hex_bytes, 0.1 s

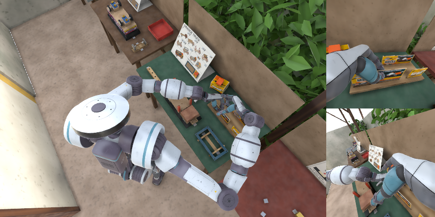R 267 1244 578, -73 65 23, 30 0 95, 79, tips 21 -10 153, 22 125 154, 8 54 93. L 307 1470 646, 36 78 -52, -82 0 -57, 0, tips 21 -45 152, 30 -64 154, 5 -65 154. Base. Camera 1574, -8 91 41, 100 9 0

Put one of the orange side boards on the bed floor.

80080080080080080054A8008008008008008008008008008587FA7A4800800800FFF800800800800800800800800800800800800
